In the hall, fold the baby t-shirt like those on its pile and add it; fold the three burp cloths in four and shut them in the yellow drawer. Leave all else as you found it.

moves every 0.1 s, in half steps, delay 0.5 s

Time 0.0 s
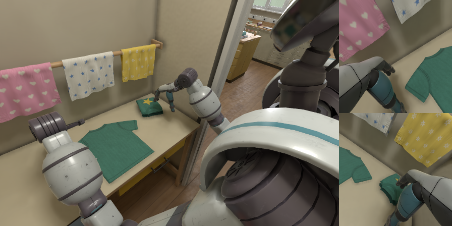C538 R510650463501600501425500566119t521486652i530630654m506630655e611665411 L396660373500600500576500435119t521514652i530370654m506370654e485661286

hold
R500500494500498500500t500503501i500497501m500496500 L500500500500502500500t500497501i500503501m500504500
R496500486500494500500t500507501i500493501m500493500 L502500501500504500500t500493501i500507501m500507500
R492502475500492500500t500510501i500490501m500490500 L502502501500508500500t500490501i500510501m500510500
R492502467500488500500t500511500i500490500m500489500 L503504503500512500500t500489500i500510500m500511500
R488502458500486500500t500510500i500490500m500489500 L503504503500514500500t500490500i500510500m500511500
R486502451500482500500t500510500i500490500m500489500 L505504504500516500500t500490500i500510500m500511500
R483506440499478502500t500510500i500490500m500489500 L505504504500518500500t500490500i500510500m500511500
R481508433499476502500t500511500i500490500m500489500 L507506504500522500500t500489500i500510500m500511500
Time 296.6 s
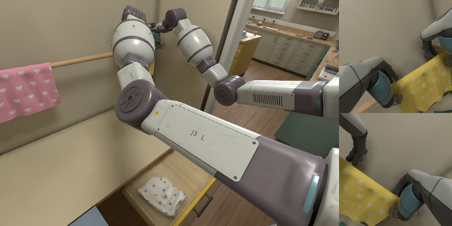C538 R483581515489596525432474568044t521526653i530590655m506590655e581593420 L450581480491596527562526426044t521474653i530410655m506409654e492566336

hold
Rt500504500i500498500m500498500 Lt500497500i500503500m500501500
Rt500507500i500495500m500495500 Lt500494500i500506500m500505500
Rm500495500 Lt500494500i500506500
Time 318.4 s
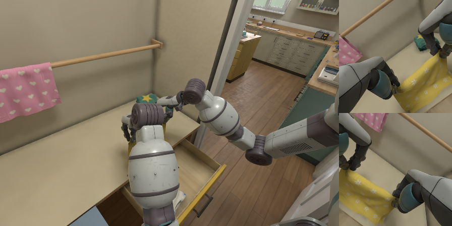C538 R507642416499600502421498562000t520548653i531563655m507563655e624647382 L474642381499600502567502426000t516447651i529434655m506431656e520646265

R469522525497500497500 L471522525497500497500
R470522524497500497500 L471522525497500497500
R473524524497500497500e483484523 L470524524497500497500
R473526524497500497500e488482529 L471524525499500498500
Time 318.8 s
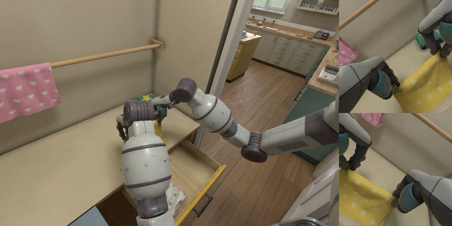C538 R501646421502600499421502562000t520548653i531563655m507563655e619644384 L468646386502600498567498426000t516447651i530435655m506431656e517643270

R474528525497500497500e488478532 L473526524497500497500e474482510
R473528524497500497500e486482523 L474528522497500497500e462474502
R473526524499500498500e481486514 L470526521497500497500e466476506
R473530521497500497500 L473530521497500497500
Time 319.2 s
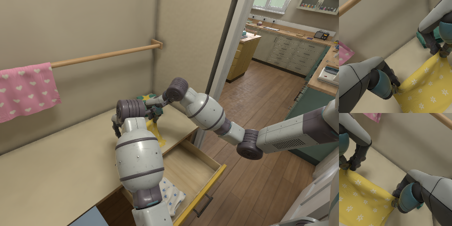C538 R495651426505600497421506561000t520548653i531563655m507563655e614642387 L462651391504600496567494426000t517447651i531435655m506430656e514641276

R475530520 L473530521
R474524522499500498500 L474526522499500498500
R476528521499500498500 L474528522
R473530521499500498500e483480520 L476530521499500498500e479480516
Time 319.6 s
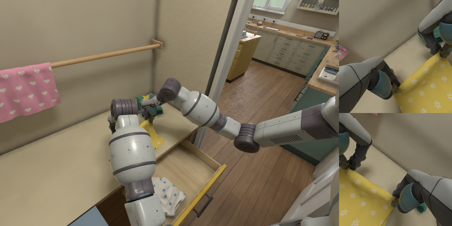C538 R489657431507600495422509561000t520548653i531563655m507563655e610638392 L456657396506600493566491426000t517447651i531435655m506430656e508636278

R476530521499500498500e491474532 L475528520497498500500e467472508
R479524521499502498500e487476525 L476524518499498498500e474474510
R482524516496500498500 L480524517499500498500e489484518
R483522514 L483524514499500498500
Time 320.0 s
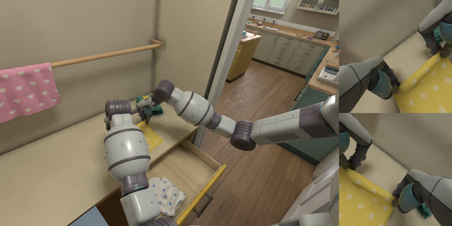C538 R484663436510599493422512561000t520548653i531563655m507563655e605635393 L451663401508599491566488426000t517447651i531435655m506430656e506634283

R485518513499500498500e484488509 L485518513499500498500
R485516510e488484516 L486516512499500498500
R488514511499500498500e492482518 L487516509499500498500
R491512511499500498500e492484515 L488512508499500498500
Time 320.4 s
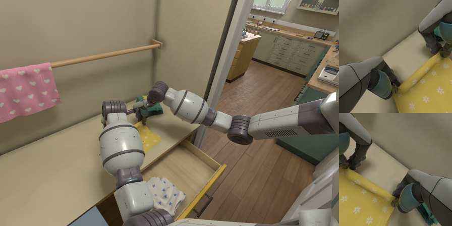C538 R479669440512599491422514561000t520548653i531563655m507563655e601631397 L446669404510599489566486426000t517447651i531435655m506430656e501629286

R492510507e492488509 L491508508
R495508504 L494508505
R497504503
L500500500500500500500
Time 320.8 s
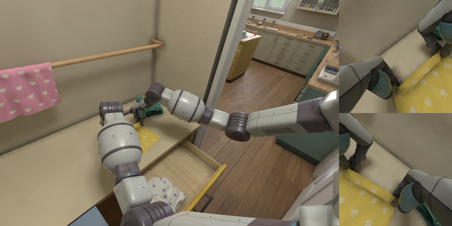C538 R476673442513599490422516561000t520548653i531563655m507563655e598627400 L443673407511599488566483427000t517447651i531435655m506430656e501627290

hold
hold
hold
hold
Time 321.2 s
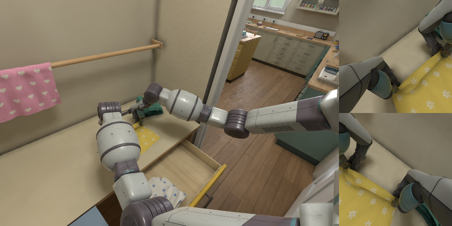C538 R475674443513599490422517561000t520548653i531563655m507563655e597626401 L442675408512599487566483427000t517447651i531435655m506430656e500626292

hold
L499500498
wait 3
Rt505532486i498477489m500491494 Lt508472487i498521490m500512493
Rt503509496i499498498m499508499 L498500501t506495497i499501497m500496497
R497500500t501481500i500521500m499521500 L497500503t504523502i499480501m500481499
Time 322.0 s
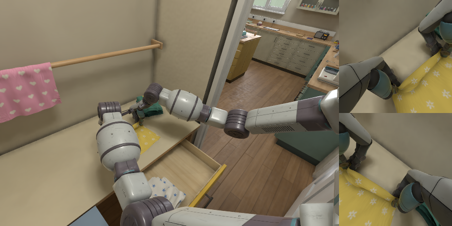C538 R475674443513599490422517561000t520548653i531563655m507563655e597626401 L442675408512599487566483427000t517447651i531435655m506430656e500626292

R494500502t501470501i500531499m499526500 L497500503t504534502i499467501m501477499
R495498504t501467501i500534499m500520500 L495500504t503535502i499470500m500478500
R495500504t500483500i500516499m500515500 L494500505t501517500i499486499m500489500
R494500505t500495500 L495498507t500504500i499498499
R492498507 L494498505
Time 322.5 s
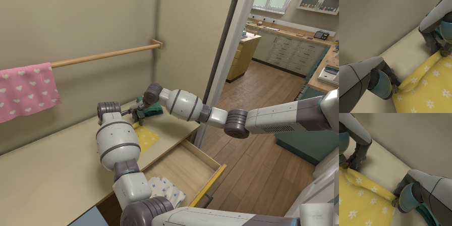C538 R474674443513599490422517561001t520548651i530568655m506571654e597626401 L441675408512599487566483427002t519450651i531430654m506424654e500625292

R492488509 L490488506
R491476511501500502500t500501500 L485478508501502502500
R492460507503498503500 L487466509503506503500
R503452497504494505500 L491464505503510503500
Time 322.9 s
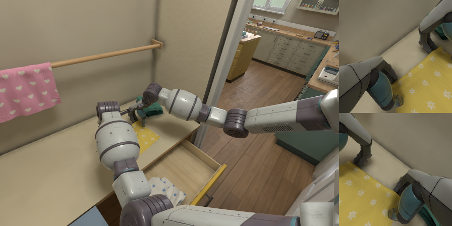C538 R473674444513599490422517561057t521518653i530598654m506595654e596625401 L440675409512598487566483427058t522482653i530403655m506403654e500625293

R518454481505486509500 L500460503507518505500
R531460468506478510500 L507460505508524506500
R538474459505472509500 L511472506507528505500
R537484454504470510500 L511482506507530502500
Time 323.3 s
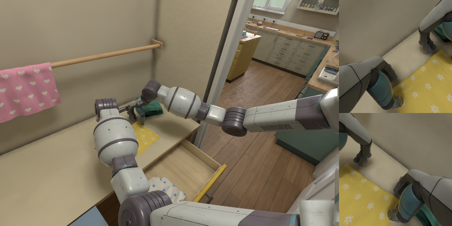C538 R471669446512599491422515561057t521519653i530597654m506596654e594623402 L438670411511599488564484425057t522481653i529403654m506403654e498622295

R533494453502470509500 L515492508506530500500
R530498452501470507500 L519496510506530500500
R524496455501470507500 L522492510506530500500
R521500460501470504500 L524494509504530502500
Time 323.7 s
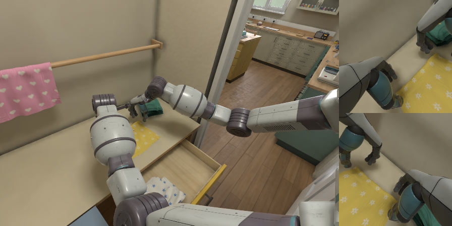C538 R477661440507600497413507549057t521519653i530597654m506596654e605627404 L438663412505599491552490415057t521481653i529403654m506403654e496622292

R517504461500468503500 L524500509504530502500
R512502465498468501500 L521500508506530500500
R509504468497468500500 L519502510504530499500
R506506468499468498500 L518502511502530499500
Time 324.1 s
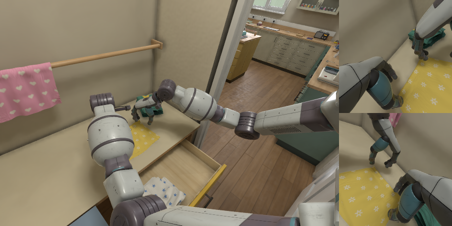C538 R482660431501600501404501529057t521519653i530597654m506596654e616630405 L442661414502600494532494405056t521481653i529403654m506403654e495621290

R505506469499468498500 L519502513502530499500
R502506469497470500500 L521504511502530499500
R501504470498470501500 L521504511502532499500
R501506470500468500500 L518502511503532497500
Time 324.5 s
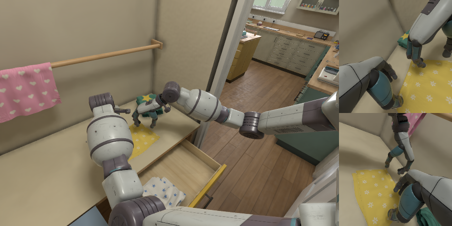C538 R485660423500600501400500506057t521519653i530597654m506596654e621630407 L447661416500600497510497401056t521481653i529403654m506403654e494620290

R498506473500468500500 L516502510504530499500
R496506474499470498500 L516506510503530500500
R495504476499470498500 L515506508500530500500
R495502476499468498500 L512502508500530500500
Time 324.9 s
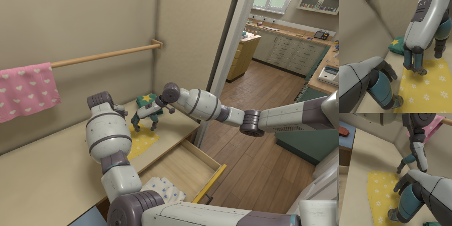C538 R486662416500600501401500483057t521519653i530597654m506596654e621628409 L451662418500600498487498401056t521481653i529403654m506403654e493618293

R495504476498468501500 L511504506502530499500
R493506477500470500500 L511504506500530497500
R493504480500470500500 L511502506499530498500
R491502481499472498500 L510502505500528500500
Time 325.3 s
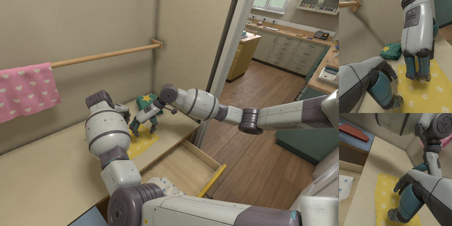C538 R485663411500600501408500461057t521519653i530597654m506596654e618626410 L455663421500600500465500406056t521481653i529403654m506403654e492615298

R493506482499476498500 L508504503500524500500
R492504485500480500500 L507504502500520500500
R494502490500484500500 L503500503500514500500
R496500495500490500500 L503500500498510501500
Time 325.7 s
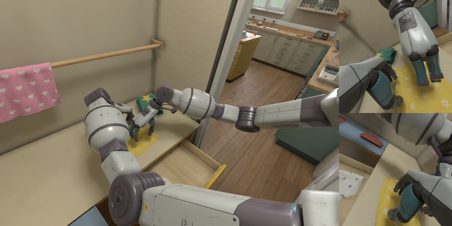C538 R484663406499600501419500441057t521519653i530597654m506596654e613624411 L457663422500600500445501416056t521481653i529403654m506403654e492610304

R497500497
R499500498500498500500 L501500502500502500500
hold
hold
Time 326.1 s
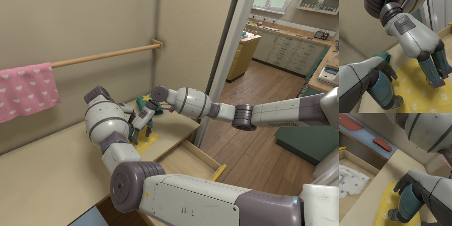C538 R483664403500600501430500429057t521519653i530597654m506596654e608622411 L458664422500600501433501426056t521481653i529403654m506403654e492606309

R498502501 L497502500
R496506501 L497506500
R491510502 L496512501
R489512502 L494514502
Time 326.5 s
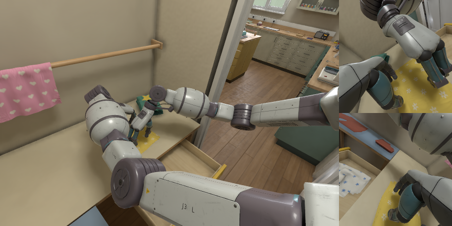C538 R482664402500600501431500427057t521519653i530597654m506596654e607622411 L459664423500600500431500427056t521481653i529403654m506403654e492606310

R489516502502500499500 L493518504
R489518502 L493520504
R489522502 L494524502
R490520501 L494524502
R493522501 L496522501
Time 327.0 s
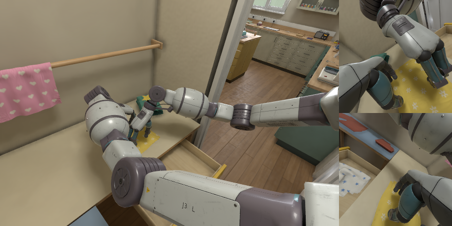C538 R481666403500600500431500427057t521519653i530597654m506596654e605622410 L458666423500600500431500427056t521481653i529403654m506403654e492605311

R497522500 L498522501
R500522500502500499500 L500522500
R500520500 L500524500
R498518501 L500520500
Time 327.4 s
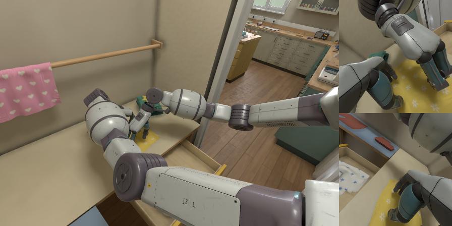C538 R478670403500600501431501427057t521519653i530597654m506596654e603622409 L457670423500600500431500427056t521481653i529403654m506403654e493604314

R500518500 L500518500
R500514500 L500512500
R500508500 L498508501
R501506502
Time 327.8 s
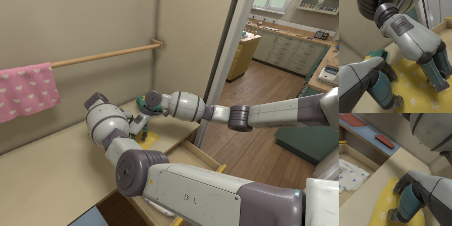C538 R478674403501600501431502427057t521519653i530597654m506596654e602623407 L456675423500600500431500427056t521481653i529403654m506403654e494603315

hold
Ri500499501
hold
Rt500502501m500499501 Lt500497500i500502500m500502500
